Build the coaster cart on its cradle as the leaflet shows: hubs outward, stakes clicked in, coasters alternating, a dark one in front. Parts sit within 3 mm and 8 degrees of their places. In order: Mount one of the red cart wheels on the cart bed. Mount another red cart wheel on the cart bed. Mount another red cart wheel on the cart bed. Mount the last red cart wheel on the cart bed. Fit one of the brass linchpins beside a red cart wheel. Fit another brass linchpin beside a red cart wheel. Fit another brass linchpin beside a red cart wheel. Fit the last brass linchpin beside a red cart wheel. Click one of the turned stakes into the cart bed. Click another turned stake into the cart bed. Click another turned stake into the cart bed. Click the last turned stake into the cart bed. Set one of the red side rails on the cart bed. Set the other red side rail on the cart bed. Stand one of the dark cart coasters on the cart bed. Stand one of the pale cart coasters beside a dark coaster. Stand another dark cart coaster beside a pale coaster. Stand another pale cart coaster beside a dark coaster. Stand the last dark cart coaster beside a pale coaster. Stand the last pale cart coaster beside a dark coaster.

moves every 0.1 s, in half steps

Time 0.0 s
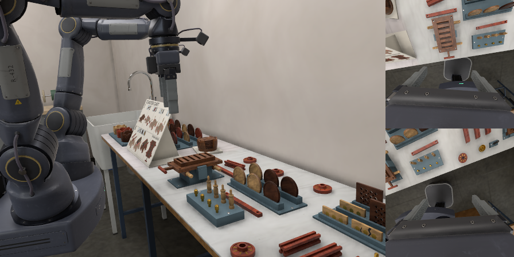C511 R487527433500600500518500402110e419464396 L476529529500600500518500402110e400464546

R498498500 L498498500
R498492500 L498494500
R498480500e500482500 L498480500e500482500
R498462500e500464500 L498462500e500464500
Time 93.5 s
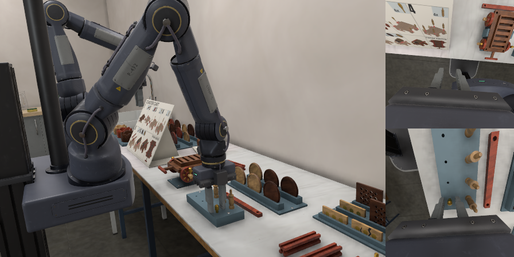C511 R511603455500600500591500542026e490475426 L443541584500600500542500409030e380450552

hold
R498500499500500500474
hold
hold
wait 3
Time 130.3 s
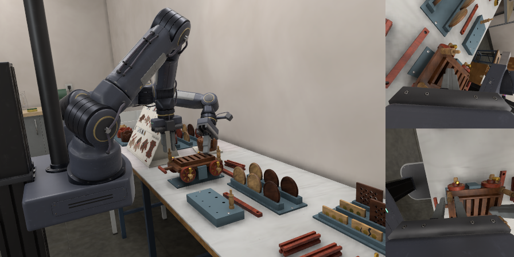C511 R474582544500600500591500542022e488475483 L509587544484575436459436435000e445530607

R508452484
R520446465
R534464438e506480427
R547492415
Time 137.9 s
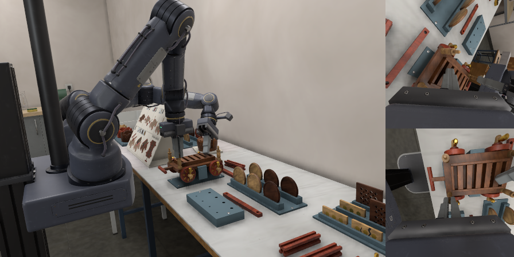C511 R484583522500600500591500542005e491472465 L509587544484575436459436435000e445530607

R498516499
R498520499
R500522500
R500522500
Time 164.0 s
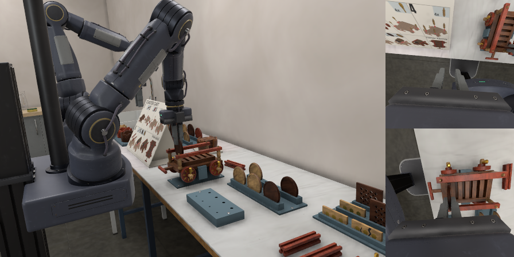C511 R484574536500600500591500542007e490472470 L443541584500600500542500409026e378450554

R500514500
R498514499
R496516499501500498500
R497518497501500496500
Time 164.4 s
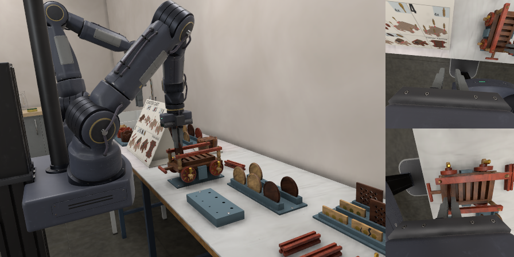C511 R483577536500600500591500542007e491473472 L443541584500600500542500409026e378450554

R497516497501500496500
R497512497501500496500
R497506497
hold
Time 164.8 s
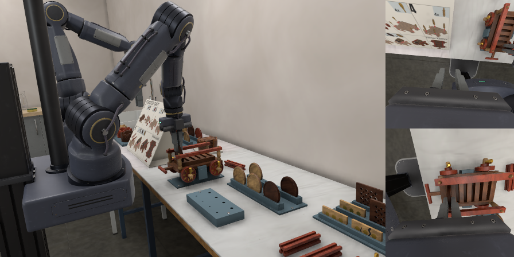C511 R483580536503600501591497542007e491474473 L443541584500600500542500409026e378450554

hold
R498500499500500500510
R498500499500500500507
hold
hold
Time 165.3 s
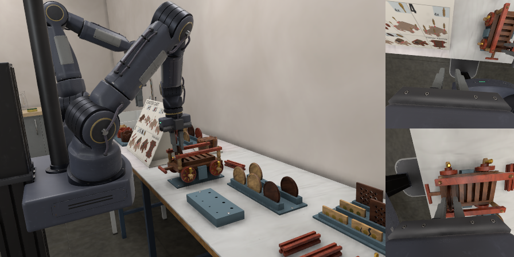C511 R483580536503600501591497542017e491474474 L443541584500600500542500409026e378450554

hold
hold
R499490497
R499474497
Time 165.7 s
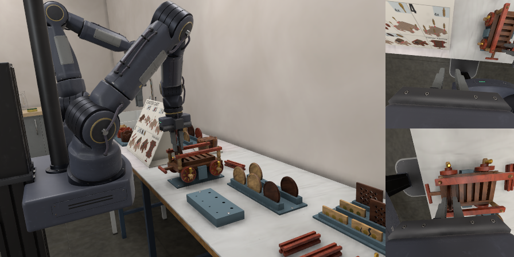C511 R483579536503600501591497542014e490473473 L443541584500600500542500409026e378450554

R501452498
R503428497
R523436485
R559474469499500502500
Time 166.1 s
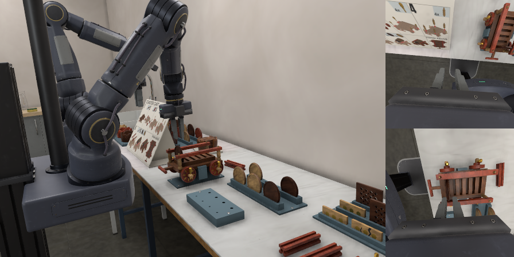C511 R486567534503600501590497542014e488469467 L443541584500600500542500409026e378450554

R587510456
R595526453
R593526452
R593526452500500500500
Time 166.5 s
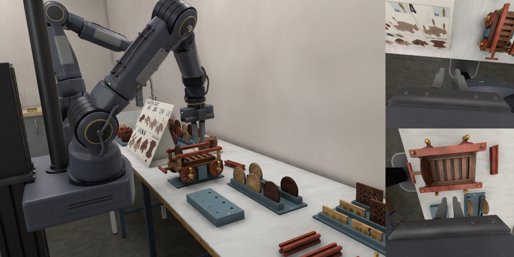C511 R506572524501600501591498542014e493472459 L443541584500600500542500409026e378450554

R595526453e534532466
R595526453499500502500
R593530452
R590534453
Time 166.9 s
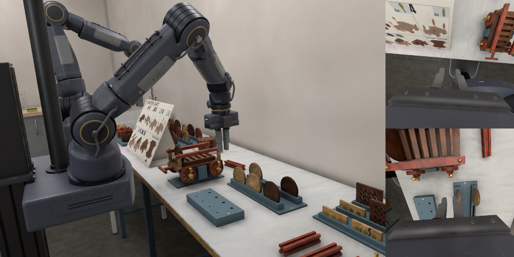C511 R526578515500600500591500542014e500479452 L443541584500600500542500409026e378450554

R576540463
R550546474
R527540485
R511522493500500500500
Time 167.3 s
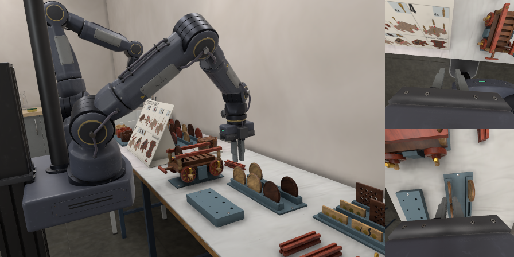C511 R536587510500600500591500542014e505486451 L443541584500600500542500409026e378450553

hold
hold
hold
hold
R498520499500500500506
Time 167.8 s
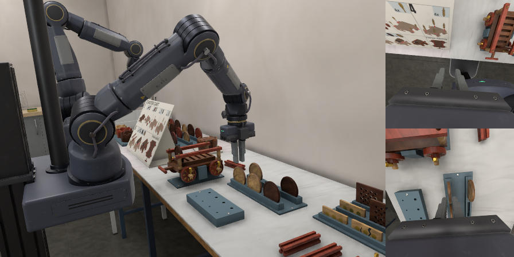C511 R536587510500600500591500542014e505486451 L443541584500600500542500409026e378450553

R498542499
R498548499
R497538501
R498520499
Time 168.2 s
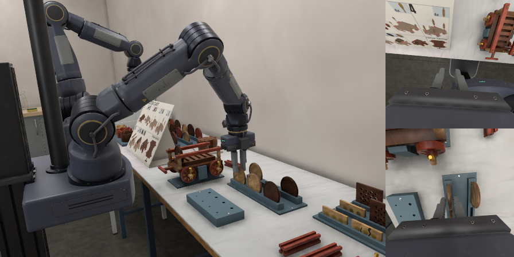C511 R536596510500600500591500542020e508490453 L443541584500600500542500409026e378450553

hold
hold
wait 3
R498498499498500499480
hold
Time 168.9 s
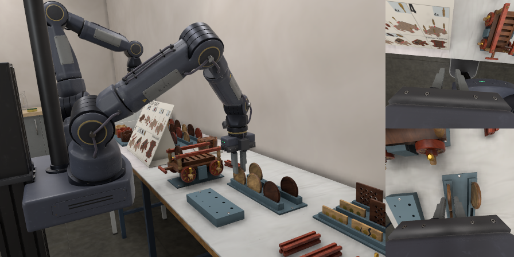C511 R536596510500600500591500542020e508491454 L443541584500600500542500409026e378450553

hold
hold
hold
hold
hold
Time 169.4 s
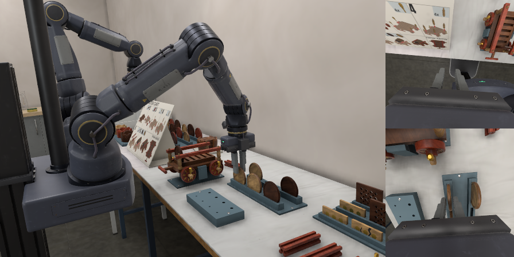C511 R536596510500600499591500542010e508491454 L443541584500600500542500409026e378450553

hold
hold
hold
R500486500
R500464500
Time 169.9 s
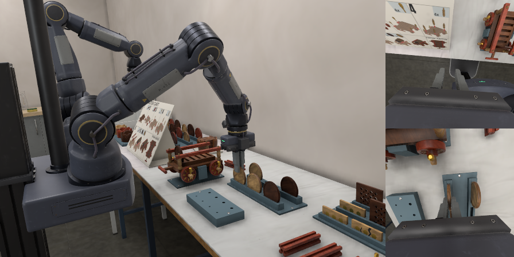C511 R536595510500600499591501542007e508490454 L443541584500600500542500409026e378450553

R495436502
R487414506
R468406518
R443412532
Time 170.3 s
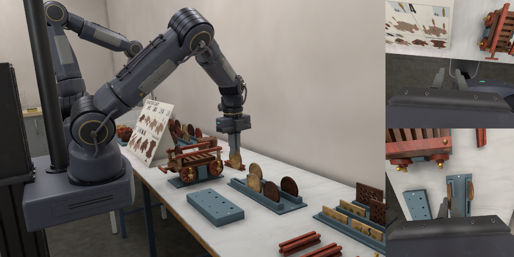C511 R532578513500600500591500542007e502482452 L443541584500600500542500409026e378450553

R426424543500500500500e466460506
R418430546
R415438549
R409446553
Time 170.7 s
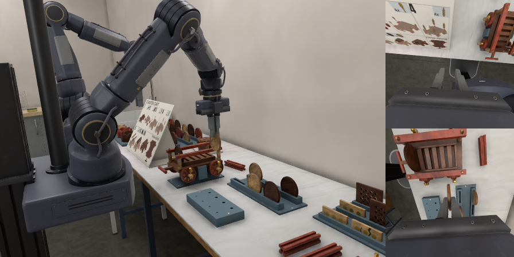C511 R515564523500600500591500542007e495474454 L443541584500600500542500409026e378450553

R404462556
R402478557
R402504555
R413536550
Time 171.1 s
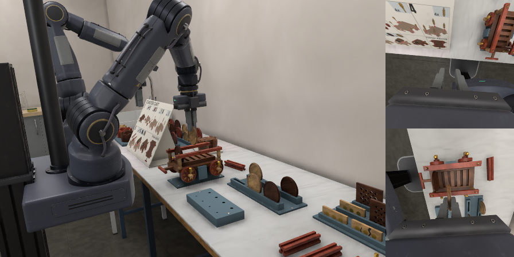C511 R495562534500600499591500542007e490470462 L443541584500600500542500409026e378450553

R437556536
R465564519
R488548504
R496524499
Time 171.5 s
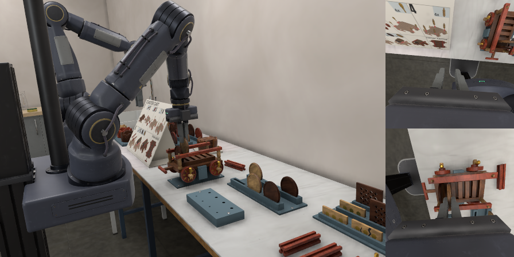C511 R489573538500600499591500542007e491474471 L443541584500600500542500409026e378450553

hold
hold
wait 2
R501498496
hold
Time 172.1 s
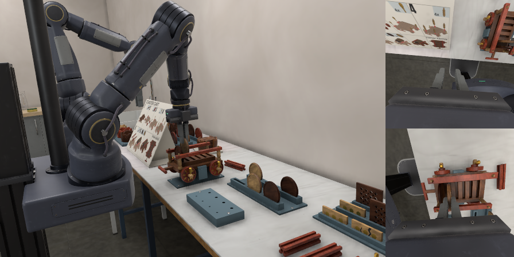C511 R489573538500600500591500542007e491474472 L443541584500600500542500409026e378450553

hold
hold
R498506499
R498512499
R499516497
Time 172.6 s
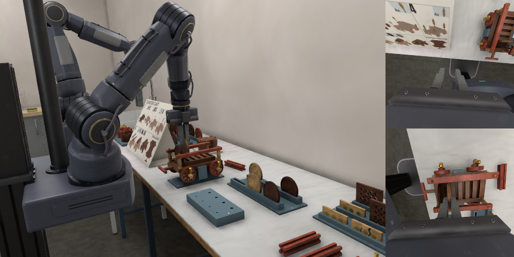C511 R489575538500600499591500542007e492474472 L443541584500600500542500409026e378450553

R499516497
R497516497501500498500
R494518498501500496500
R496516499
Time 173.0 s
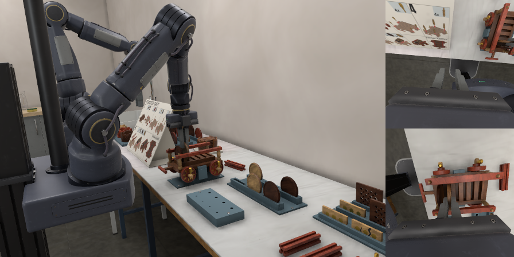C511 R489578538501600500591499542007e492475473 L443541584500600500542500409026e378450553

R497512497501500498500e507506503
hold
hold
hold
R499502497500500500510
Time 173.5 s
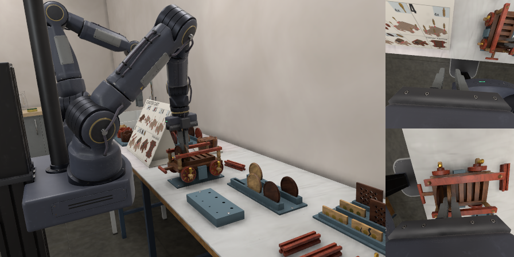C511 R489580538503600501591497542007e493476474 L443541584500600500542500409026e378450554

R499502497500500500507
hold
R498500499
R498496499
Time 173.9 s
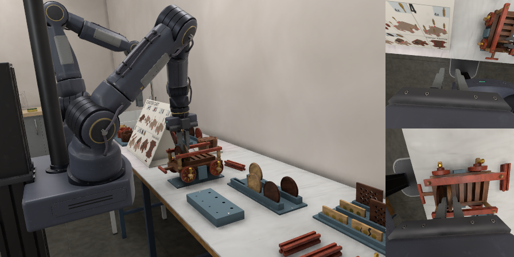C511 R489580538503600500591498542014e493476474 L443541584500600500542500409026e378450554

R498482499
R499464497
R501436496
R506424489
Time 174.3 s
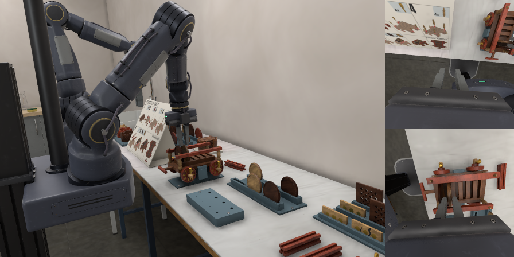C511 R489573538503600501591498542014e491473471 L443541584500600500542500409026e378450554

R532448465
R558486438
R575510421499500502500
R575516419
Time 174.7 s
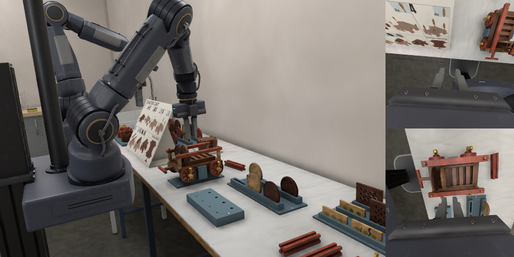C511 R499568527502600501591498542014e491470460 L443541584500600500542500409026e378450554

R575516419
R575516419
R575516421
R575516421500500500500e513516449
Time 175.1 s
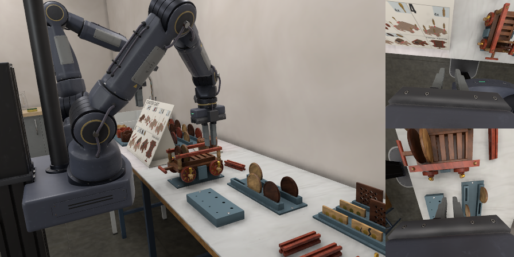C511 R515571511502600501591498542014e492471448 L443541584500600500542500409026e378450554

R575516421
R575518421
R575516419
R573516421499500502500
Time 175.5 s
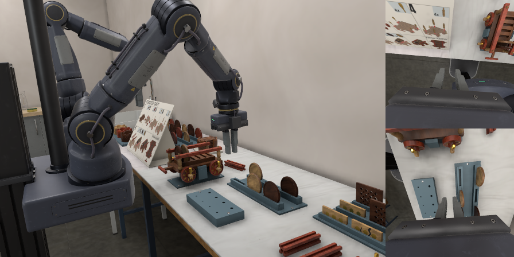C511 R528575497501600501591499542014e494475439 L443541584500600500542500409026e378450554

R575516421
R575518421
R574522423
R568528427
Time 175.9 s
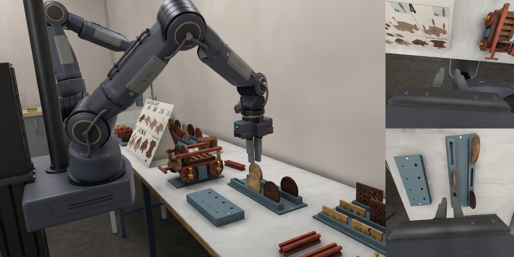C511 R546579479500600501591500542014e498480432 L443541584500600500542500409026e378450554

R551536444
R533542463498500499500
R515530484
hold
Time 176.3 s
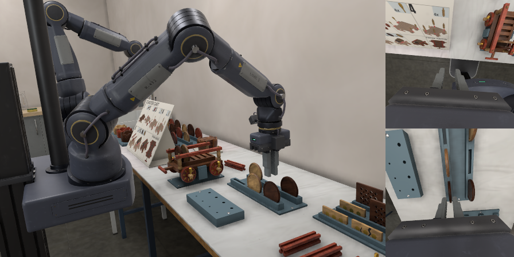C511 R554587471500600500591500542014e502486430 L443541584500600500542500409026e378450554

hold
hold
hold
hold
R497498503
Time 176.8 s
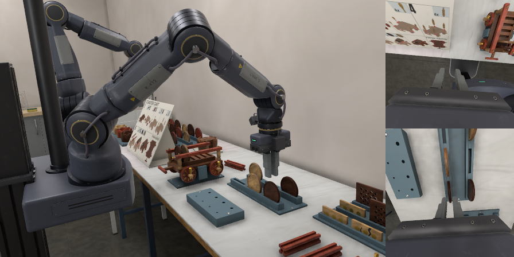C511 R554587471500600500591500542014e502486430 L443541584500600500542500409026e378450554

hold
hold
hold
R497520501500500500506
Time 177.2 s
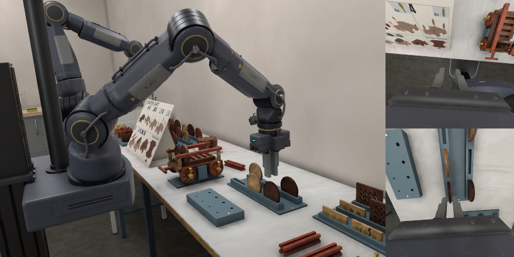C511 R554587471500600500591500542014e502486430 L443541584500600500542500409026e378450554

R497542501e516526497
R497548501
R498538499
R498520499
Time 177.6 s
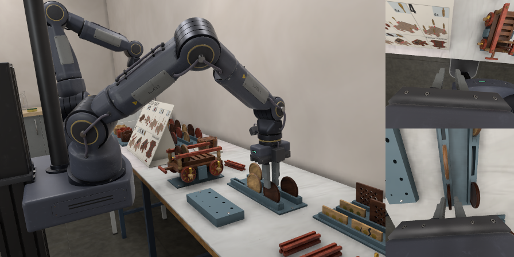C511 R554596471500600500590500543020e505491430 L443541584500600500542500409026e378450554

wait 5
R498498499500500500480
hold
hold
hold
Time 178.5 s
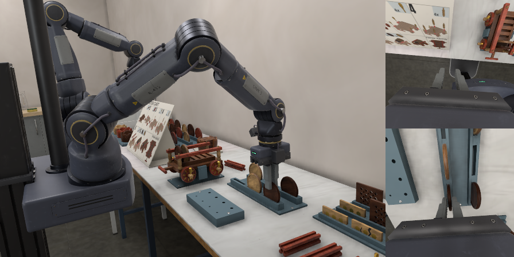C511 R554596471500600500591500542008e505491430 L443541584500600500542500409026e378450553

hold
hold
R499486502
R497464501
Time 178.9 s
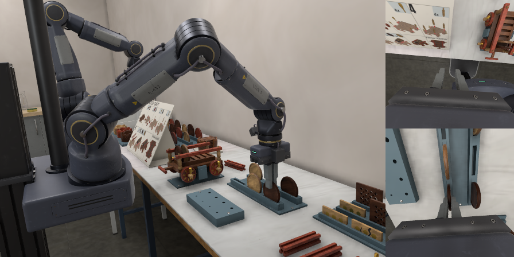C511 R554596471500600500591501542007e505491430 L443541584500600500542500409026e378450554

R494436504
R488414508
R472406524
R448416542
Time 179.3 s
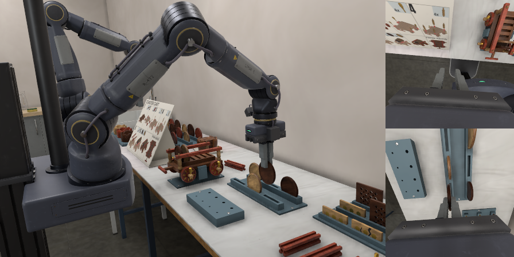C511 R550578474500600500591500543007e499482430 L443541584500600500542500409026e378450553

R431426557
R425430563
R423438567
R423448574
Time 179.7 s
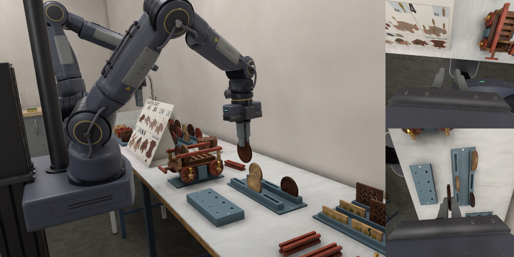C511 R535565488500600500591500543007e491472433 L443541584500600500542500409026e378450554

R423460580
R425472585e494488532
R426484589e504496540
R429494593e509502548
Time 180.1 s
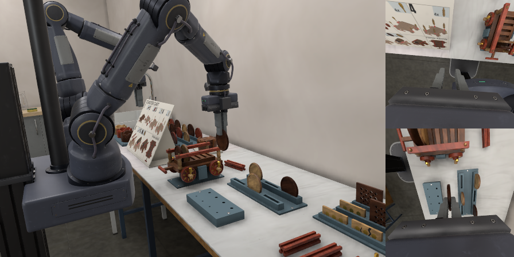C511 R520560505500600499591500542007e489469440 L443541584500600500542500409026e378450554

R428498595e512504558
R428498595
R428498595
R430502595
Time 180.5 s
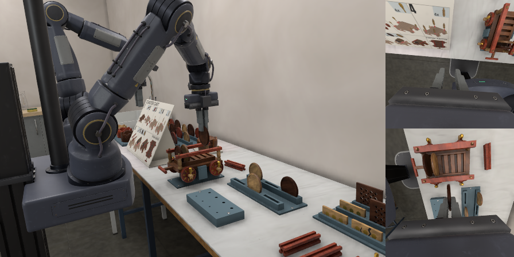C511 R508560523500600499591500542007e490470453 L443541584500600500542500409026e378450554

R432516590
R437538583
R453556561
R473562532
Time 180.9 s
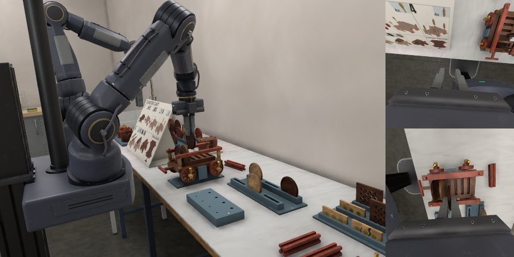C511 R495567539500600499590500543007e492474470 L443541584500600500542500409026e378450553

R493548508
R498522499
hold
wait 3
R500500496
